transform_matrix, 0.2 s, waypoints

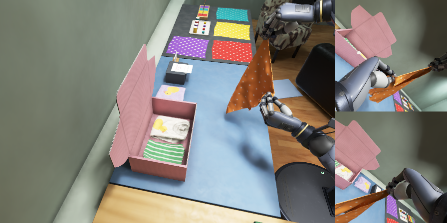R 611 -71 1242, 39 -28 -88, 91 -4 42, 0, tips 14 43 124, 22 49 125, 8 51 127, -13 47 121, -28 50 110. L 564 47 1079, 28 -95 16, -96 -29 -1, 0, tips 13 -46 123, 22 -51 126, 5 -53 128, -12 -47 121, -28 -49 110. Base. Camera 812 648 1588, 14 -66 -73, -98 -19 -1
right matrix: 0.154 0.908 0.390 0.611 0.959 -0.043 -0.279 -0.071 -0.237 0.417 -0.877 1.242; gripper: 0.000; thumb: 0.014 0.043 0.124; index: 0.022 0.049 0.125; middle: 0.008 0.051 0.127; ring: -0.013 0.047 0.121; little: -0.028 0.050 0.110
left matrix: -0.058 -0.958 0.281 0.564 0.150 -0.287 -0.946 0.047 0.987 -0.012 0.161 1.079; gripper: 0.000; thumb: 0.013 -0.046 0.123; index: 0.022 -0.051 0.126; middle: 0.005 -0.053 0.128; ring: -0.012 -0.047 0.121; little: -0.028 -0.049 0.110
base: 0.000 0.000 0.000

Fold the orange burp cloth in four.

right matrix: 0.083 0.924 0.373 0.600 0.981 -0.010 -0.194 -0.077 -0.176 0.382 -0.907 1.242; thumb: 0.020 0.080 0.101; index: 0.018 0.028 0.114; middle: 0.005 0.038 0.119; little: -0.028 0.049 0.110
left matrix: -0.014 -0.997 0.078 0.563 0.100 -0.079 -0.992 0.059 0.995 -0.006 0.101 1.091; thumb: 0.020 -0.080 0.102; index: 0.019 -0.027 0.114; middle: 0.005 -0.037 0.119; ring: -0.012 -0.048 0.121; little: -0.028 -0.050 0.110
